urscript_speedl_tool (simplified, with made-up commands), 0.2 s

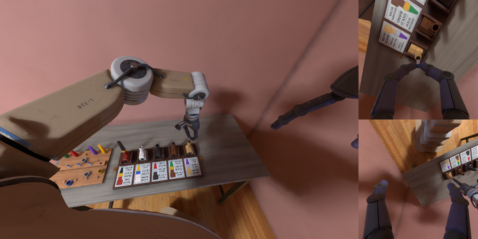R 294 204 160, 0 100 0, -94 0 34, 126, tips 0 -74 146, 0 74 147. L 55 507 377, 0 100 0, -61 0 79, 3, tips 0 10 145, 0 -10 146. Base. Head 20 45. Camera 651, 0 71 70, 100 0 0

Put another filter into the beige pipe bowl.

right: speedl(in_tool([0.000, 0.000, 0.000, 0.00, 0.00, 0.00]), a=5)
right: rq_move(0)
right: set_thumb([0.000, 0.000, 0.000])
right: set_index([0.000, 0.000, 0.000])
left: speedl(in_tool([0.001, 0.003, 0.012, 0.00, 0.00, 0.00]), a=5)
left: rq_move(255)
left: set_thumb([0.000, 0.000, 0.000])
left: set_index([0.000, 0.000, 0.000])
set_base([0.000, 0.000, 0.00])
set_head([0.00, 0.00])
